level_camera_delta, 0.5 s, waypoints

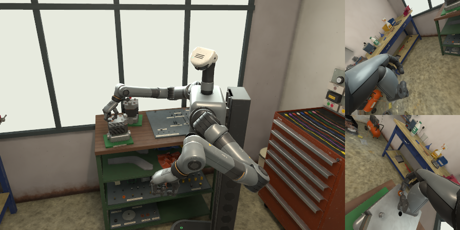R -395 783 1549, 2 100 4, -79 4 -62, 3, tips 16 32 107, 25 58 108, 6 44 65, -13 42 58. L -20 672 739, 0 100 0, 97 0 -25, 10, tips 18 -28 107, 26 -65 109, 6 -44 75, -13 -40 67. Camera 957, 1 43 90, 100 -2 0

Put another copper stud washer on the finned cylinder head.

R501503500500500500498t501502500i500498499m500500502r500499502 L500500499500500500501t500500500i500500500m500500500r500500500
